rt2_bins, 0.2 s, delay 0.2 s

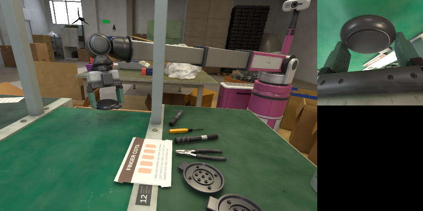R 591 -930 68, 21 18 -96, -63 78 1, 82. Camera 1118 -732 269, -93 -4 -36, -6 100 4

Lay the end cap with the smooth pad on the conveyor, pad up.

0 157 118 121 128 128 128 48
